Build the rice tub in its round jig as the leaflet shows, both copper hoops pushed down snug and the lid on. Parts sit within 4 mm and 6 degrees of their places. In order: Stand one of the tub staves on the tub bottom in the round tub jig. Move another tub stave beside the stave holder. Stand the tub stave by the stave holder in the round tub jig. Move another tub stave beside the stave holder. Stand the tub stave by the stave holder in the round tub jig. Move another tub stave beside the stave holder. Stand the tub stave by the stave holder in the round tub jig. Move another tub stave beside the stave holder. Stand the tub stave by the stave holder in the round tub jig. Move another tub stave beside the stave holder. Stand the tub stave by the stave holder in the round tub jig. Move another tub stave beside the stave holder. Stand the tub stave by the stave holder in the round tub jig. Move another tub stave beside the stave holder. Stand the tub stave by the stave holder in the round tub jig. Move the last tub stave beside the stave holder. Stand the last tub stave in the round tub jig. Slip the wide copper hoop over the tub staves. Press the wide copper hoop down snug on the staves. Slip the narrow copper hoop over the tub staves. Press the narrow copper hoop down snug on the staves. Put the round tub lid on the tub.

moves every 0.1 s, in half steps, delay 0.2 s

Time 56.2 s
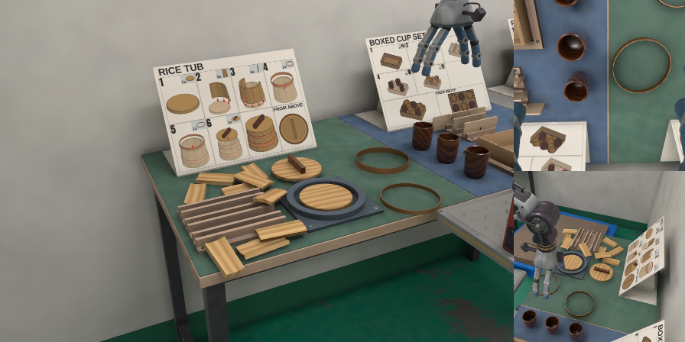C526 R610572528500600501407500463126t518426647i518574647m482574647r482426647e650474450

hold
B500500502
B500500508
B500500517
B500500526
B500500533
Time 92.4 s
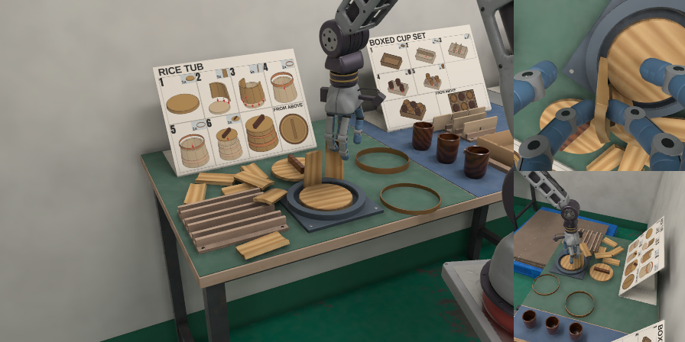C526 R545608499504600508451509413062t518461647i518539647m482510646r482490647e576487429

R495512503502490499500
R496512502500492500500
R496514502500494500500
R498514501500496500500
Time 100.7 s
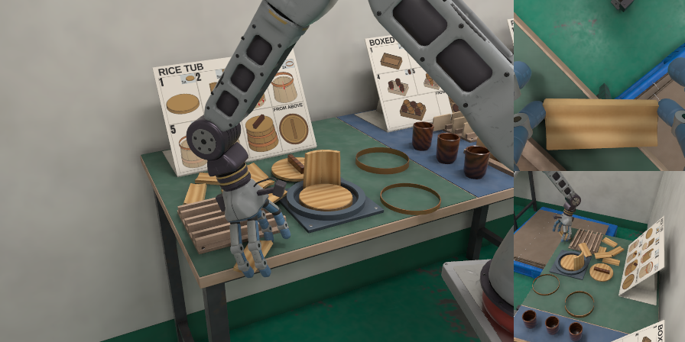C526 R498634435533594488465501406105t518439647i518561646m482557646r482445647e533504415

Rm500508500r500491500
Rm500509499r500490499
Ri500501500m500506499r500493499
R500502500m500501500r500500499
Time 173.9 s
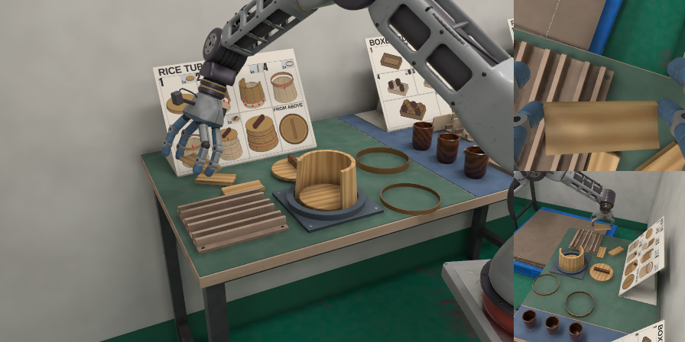C526 R458605482464588468430497571106t518439647i518561647m482557647r482444647e542513442

R534494411501416497500
R533504409501416497500
R533518409501418497500
R534530411504418498500
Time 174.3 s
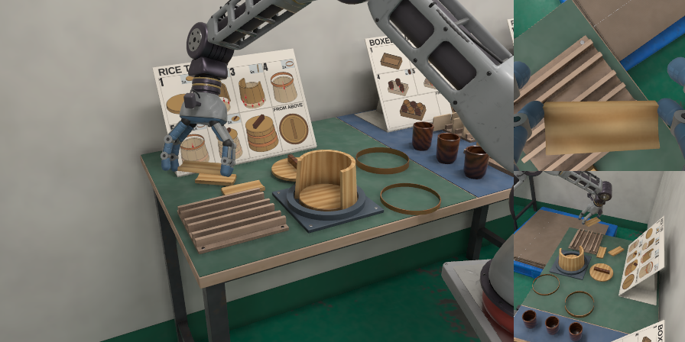C526 R466602463489589455402496517106t518439647i518561647m482557647r482444647e540510436

R533540414504416498500
R529550419503418496500
R526562427503418496500
R525568432502420499500
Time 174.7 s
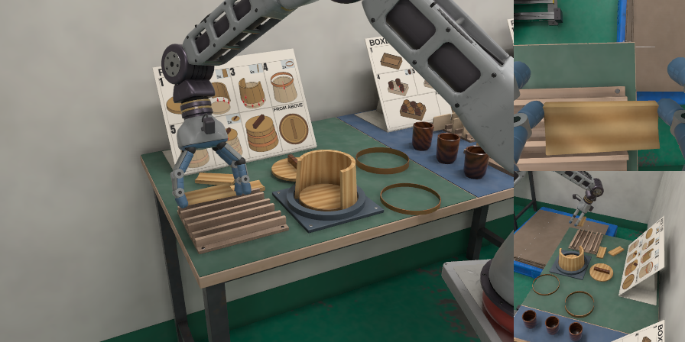C526 R474609444517590460410498457106t518439647i518561647m482557647r482444647e534508427

R521572443502428499500
R518570454504438498500
R511562467502458499500
R507548480502478499500
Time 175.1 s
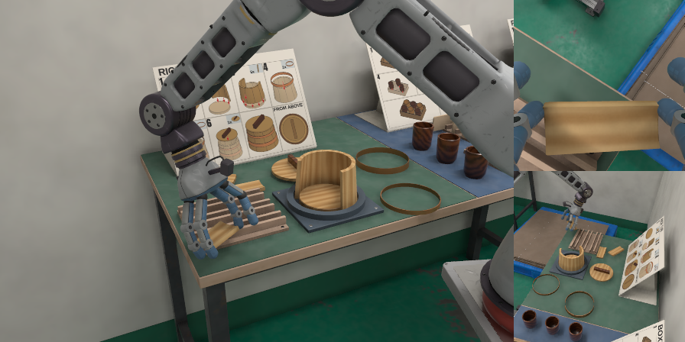C526 R480624432537590477447500415106t518439647i518561647m482557647r482444647e526511417

R504530491500490500500
R501516497
R500508500
hold
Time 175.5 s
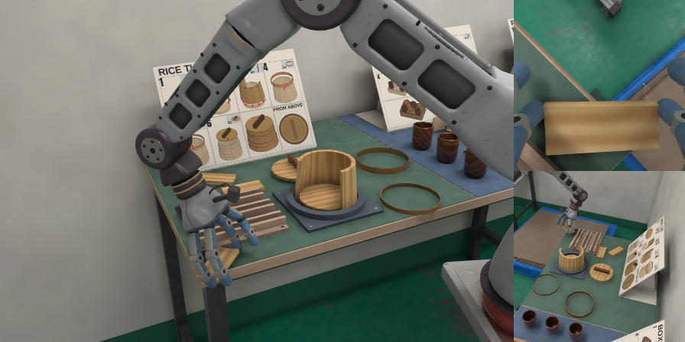C526 R481633428541590484462500407106t518439647i518561647m482557647r482444647e522514413

hold
Rt500499500i500502500m500507500r500492500
Rm500508500r500491500
Rm500509500r500489499
Rt500499500r500494499
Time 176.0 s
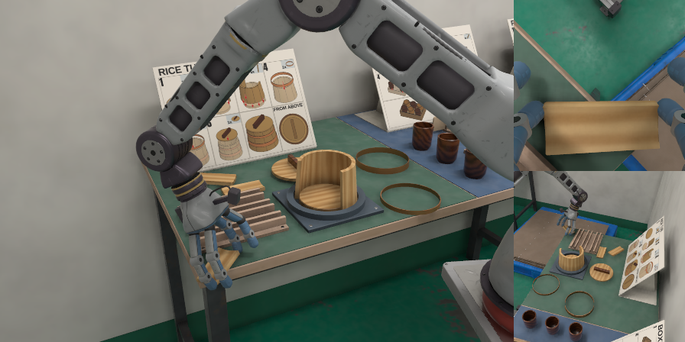C526 R481634428541590484462500407106t518439647i518561647m482557647r482443647e521515413

Rm500501500r500500499
Rr500503500
Rm500498500
hold
Rr500501500
